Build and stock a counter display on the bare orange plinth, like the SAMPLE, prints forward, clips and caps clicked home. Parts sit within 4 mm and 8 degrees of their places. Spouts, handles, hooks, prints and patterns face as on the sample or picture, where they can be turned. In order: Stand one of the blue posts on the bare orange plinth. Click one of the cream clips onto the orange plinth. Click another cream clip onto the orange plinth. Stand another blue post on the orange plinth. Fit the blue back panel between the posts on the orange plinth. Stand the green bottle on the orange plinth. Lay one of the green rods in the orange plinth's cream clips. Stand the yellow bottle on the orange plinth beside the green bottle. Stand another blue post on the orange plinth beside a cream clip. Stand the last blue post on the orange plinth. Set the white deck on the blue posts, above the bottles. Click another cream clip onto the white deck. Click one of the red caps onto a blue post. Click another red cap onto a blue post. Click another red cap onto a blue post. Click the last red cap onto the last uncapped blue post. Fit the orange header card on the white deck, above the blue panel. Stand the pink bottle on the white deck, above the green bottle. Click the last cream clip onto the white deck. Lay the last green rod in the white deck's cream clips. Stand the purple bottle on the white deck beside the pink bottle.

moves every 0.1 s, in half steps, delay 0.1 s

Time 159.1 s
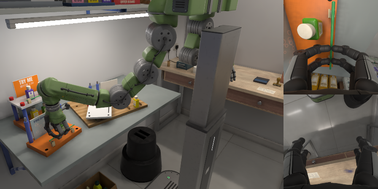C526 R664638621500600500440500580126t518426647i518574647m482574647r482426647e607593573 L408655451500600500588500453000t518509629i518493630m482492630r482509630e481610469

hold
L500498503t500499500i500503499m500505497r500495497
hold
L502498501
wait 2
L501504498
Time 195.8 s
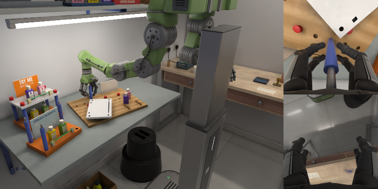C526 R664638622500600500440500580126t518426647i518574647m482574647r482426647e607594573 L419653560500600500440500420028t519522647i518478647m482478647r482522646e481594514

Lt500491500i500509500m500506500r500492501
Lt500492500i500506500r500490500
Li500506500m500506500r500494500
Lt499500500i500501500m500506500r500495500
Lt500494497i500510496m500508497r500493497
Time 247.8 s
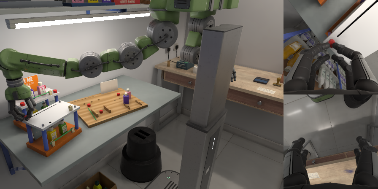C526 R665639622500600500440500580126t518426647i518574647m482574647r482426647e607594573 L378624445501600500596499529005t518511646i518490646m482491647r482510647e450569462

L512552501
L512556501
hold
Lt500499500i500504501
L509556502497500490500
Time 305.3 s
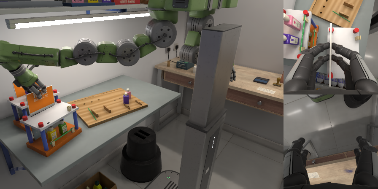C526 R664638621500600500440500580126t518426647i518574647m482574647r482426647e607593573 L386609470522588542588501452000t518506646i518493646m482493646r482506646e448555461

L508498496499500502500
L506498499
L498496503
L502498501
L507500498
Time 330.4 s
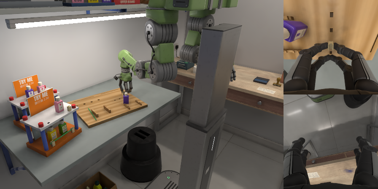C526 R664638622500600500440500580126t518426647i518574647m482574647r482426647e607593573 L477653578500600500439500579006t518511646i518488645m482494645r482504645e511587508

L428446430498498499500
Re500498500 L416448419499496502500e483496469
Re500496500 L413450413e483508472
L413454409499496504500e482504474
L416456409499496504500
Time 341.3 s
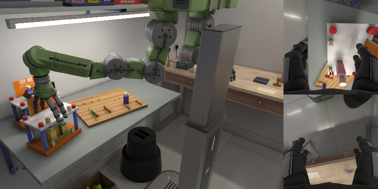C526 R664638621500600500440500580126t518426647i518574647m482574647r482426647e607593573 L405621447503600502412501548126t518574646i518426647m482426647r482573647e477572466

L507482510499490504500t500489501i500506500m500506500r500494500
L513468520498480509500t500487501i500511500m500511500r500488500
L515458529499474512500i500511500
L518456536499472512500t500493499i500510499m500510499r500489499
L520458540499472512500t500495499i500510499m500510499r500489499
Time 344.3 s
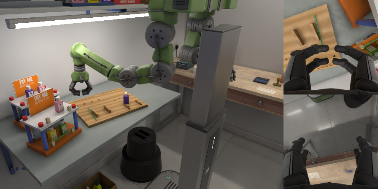C526 R664638622500600500440500580126t518426647i518574647m482574647r482426647e607592572 L420634520495600501407496464012t518515630i518487630m482486630r482514630e491594493

L506540542500488497500
L507542540500490497500
L507544538500490497500
Re502508501 L507546533500490497500e498508509
L505548529501492498500
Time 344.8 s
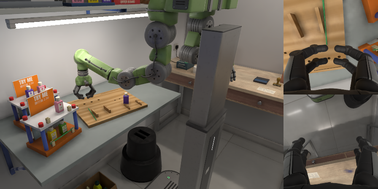C526 R664638622500600500440500580126t518426647i518574647m482574647r482426647e607592573 L421646531499600500411499454013t518515630i518486630m482486630r482515631e490598498

L505550524501494498500
L505550514501496498500
L502546507
L502528501502498501500
L501508498
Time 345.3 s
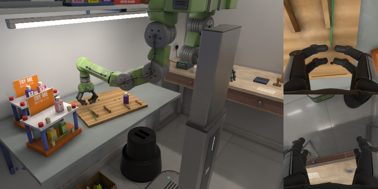C526 R664638622500600500440500580126t518426647i518574647m482574647r482426647e607593573 L422659536500600500413500451013t518515630i518486630m482485630r482515631e490601499

hold
hold
hold
hold
hold
L498500496
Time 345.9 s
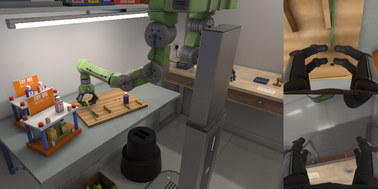C526 R664638622500600500440500580126t518426647i518574647m482574647r482426647e607593573 L422659536500600500413500450013t518515630i518486630m482485630r482515631e490601499

hold
hold
hold
L502512497
L501524496
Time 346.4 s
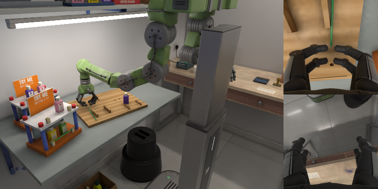C526 R664638622500600500440500580126t518426647i518574647m482574647r482426647e607593573 L422660536500600500413500450013t518515630i518486630m482485630r482515631e490602499

L500532497
L500530497
L501518498
L501504498500500500500
hold
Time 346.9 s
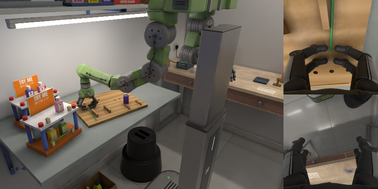C526 R664638622500600500440500580126t518426647i518574647m482574647r482426647e607593573 L422666536500600500413500450013t518515630i518486630m482485630r482515631e490603499

hold
Lt500497500i500502500m500503500r500497500
Lt500494500i500505500m500505500r500495500
hold
Lt500496500i500505500m500505500r500495500
Lt500497500i500505500m500505500r500495500
Lt500497500i500505500m500505500r500495500
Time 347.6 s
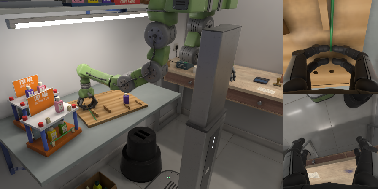C526 R664638622500600500440500580126t518426647i518574647m482574647r482426647e607593573 L422666536500600500413500450002t518509630i518491630m482491630r482509631e490603499

Lt500501500i500501500m500502500r500498500
Lt500499499i500503498m500502498r500498498
Lt500498498i500505497m500504497r500496497
Li500504497r500496497
Lt500496498i500505497m500505497r500495497
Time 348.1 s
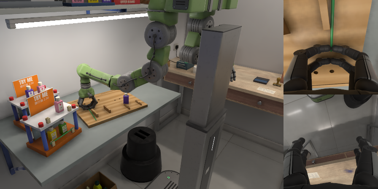C526 R664638622500600500440500580126t518426647i518574647m482574647r482426647e607593573 L422666536500600500413500450000t518509630i518493630m482494630r482506630e490603499

L498500499m500504498
L491498508
L481496518r500496498
L475496523
L472496527
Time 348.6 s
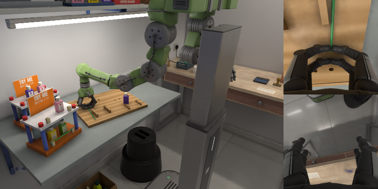C526 R664638621500600500440500580126t518426647i518574647m482574647r482426647e607593573 L419666539500600500413500450000t518508630i518493630m482494630r482506630e485601502

L473498525
L477500523
L489500512
L498498503
hold
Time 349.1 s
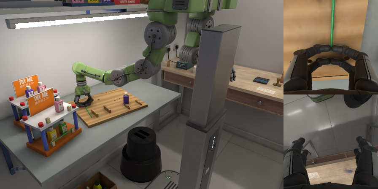C526 R664638622500600500440500580126t518426647i518574647m482574647r482426647e607593573 L414666544500600500413500450000t518508630i518493630m482494630r482506630e480598506

hold
Lt500498499i500504498m500503499r500497499
Lt500499500i500501500m500501500r500499500
Lt500501500i500499500m500499500r500501500
Lt500501500
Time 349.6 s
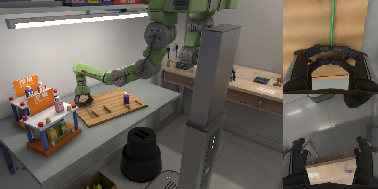C526 R664638622500600500440500580126t518426647i518574647m482574647r482426647e607593573 L414666544500600500413500450000t518509630i518492631m482494630r482507630e480598506

Lt500503500i500498500m500498500r500502500
Lt500503500i500496500m500497500r500503500
Lt500505500i500493500m500493500r500507500
hold
hold
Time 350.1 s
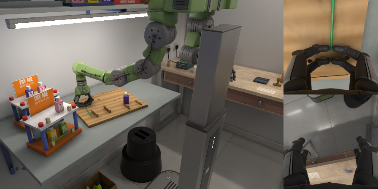C526 R664638622500600500440500580126t518426647i518574647m482574647r482426647e607593573 L414666544500600500413500450009t518513630i518488630m482489630r482511630e480598506

hold
hold
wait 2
L501484496
L503472492
L513470477
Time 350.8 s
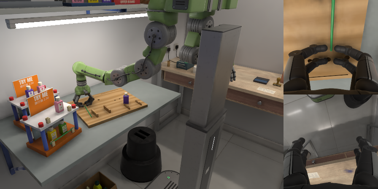C526 R664638622500600500440500580126t518426647i518574647m482574647r482426647e607593573 L414664544500600500413500450014t518515630i518485631m482486630r482514630e481598505

L522476461
L530478445
L533478440500502500500
L525492454
L513506472
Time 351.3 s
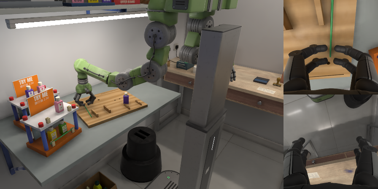C526 R664638621500600500440500580126t518426647i518574647m482574647r482426647e607593573 L420657533499600500413499451014t518515630i518485631m482486630r482514630e490601497

L506508489
hold
hold
hold
L502514497
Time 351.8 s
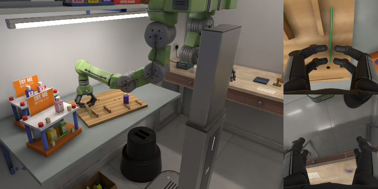C526 R664638622500600500440500580126t518426647i518574647m482574647r482426647e607593573 L421659531500600500413500451014t518515630i518485631m482486630r482514630e490602497

L504526495501500498500
L502534494
L500530497500500500500
L501520498
L501506498
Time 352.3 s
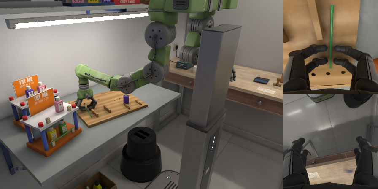C526 R664638622500600500440500580126t518426647i518574647m482574647r482426647e607593573 L421666530501600500413500451014t518515630i518485631m482486630r482514630e490604497

hold
hold
Lt500495500i500505500m500504500r500496500
hold
Lt500495500m500504500r500496500
Lt500496500i500505500m500504500r500496500
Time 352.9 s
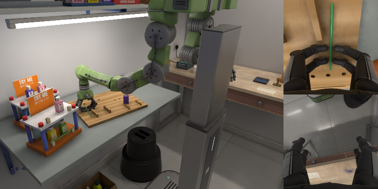C526 R664638622500600500440500580126t518426647i518574647m482574647r482426647e607593573 L421666530500600500413500451006t518511630i518489630m482488630r482511630e490604497

Li500505500m500504500r500496500
Lt500497500m500504500r500496500
Lt500502500i500499500m500505500r500496500
Lt500500499i500502499m500502499r500498499
Lt500497498i500506497m500504497r500495497
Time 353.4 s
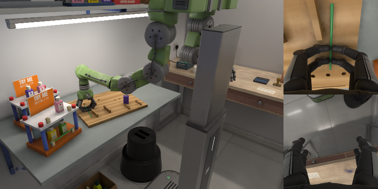C526 R664638622500600500440500580126t518426647i518574647m482574647r482426647e607593573 L421666531500600500413500451002t518509631i518491631m482492631r482508631e490604497

Li500506497
Lm500504497
hold
hold
L500478497
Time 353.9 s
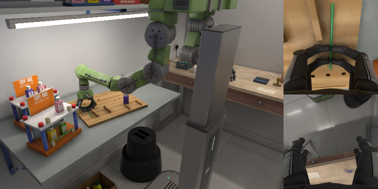C526 R664638622500600500440500580126t518426647i518574647m482574647r482426647e607593573 L421666530500600500413500451000t518508630i518492630m482492630r482508630e490604497

L499454492500496500500
L495432476500484500500
L496420459500468500500
L493410437502450501500
L489404419502436501500
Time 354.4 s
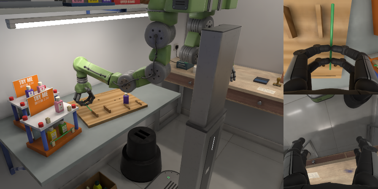C526 R664638622500600500440500580126t518426647i518574647m482574647r482426647e607593573 L420648523499600501426500433000t518508630i518492631m482492630r482508630e491600494

L487404408500426500500
L487406405500422500500
L485408404500422500500e493440470
L485412401500422500500e496422469
L483416397500420500500e493418467
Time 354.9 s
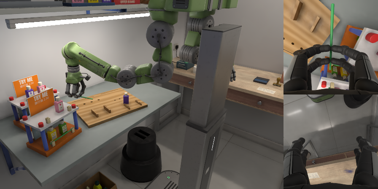C526 R664638622500600500440500580126t518426647i518574647m482574647r482426647e607592573 L416623498498600501486501401000t518508630i518492631m482492630r482508630e490587486

L484424392498422499500e484432468
L481430390498422499500e474446465
L477444387501420498500e469458461
L478466393501424498500e469468461
L481486400500430497500e473476462
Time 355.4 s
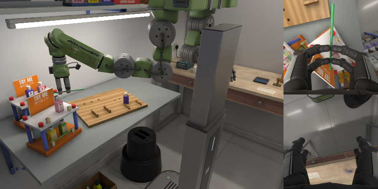C526 R664638621500600500440500580126t518426647i518574647m482574647r482426647e607592573 L411608469499600501556501417000t518508630i518492631m482492630r482508630e483573476

L484508415498438499500e477494467
L487524428498446499500e483506472
L493542447498458499500e493514480
Re500498500 L495552464499470502500e498526486
L499556479499482502500
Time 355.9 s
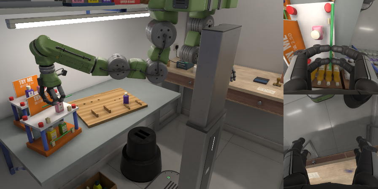C526 R664638621500600500440500580126t518426647i518574647m482574647r482426647e607592573 L408616452500600500586500450000t518508630i518492631m482492630r482508630e480575469

L500550490
L501530498
hold
hold
hold
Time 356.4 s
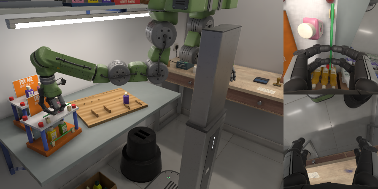C526 R664638621500600500440500580126t518426647i518574647m482574647r482426647e607592573 L408623451500600500588500452000t518508630i518492631m482492630r482508630e480580469

L501498498
hold
L501502498500498500500t500497497m500504498r500496498
L502510501
L503514502501498498500
L503516502
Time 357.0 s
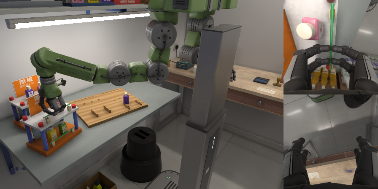C526 R664638621500600500440500580126t518426647i518574647m482574647r482426647e607592573 L408624451500600500589500453000t518508630i518492631m482492630r482508630e480581469

L503516500
L501516498
L501510498
hold
hold
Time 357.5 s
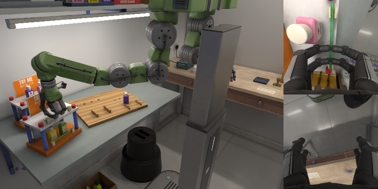C526 R664638621500600500440500580126t518426647i518574647m482574647r482426647e607592573 L408628451501600500589500454000t518508630i518492631m482492630r482508630e480583469

Lt500498499i500503498m500502499r500498499
Lt500500501i500501500m500501500r500499500
Lt500501500i500499500m500499500r500501500
Lt500502500i500498500m500498500r500502500
Lt500503500i500497500m500497500r500503500
Lt500504500i500496500m500496500r500504500
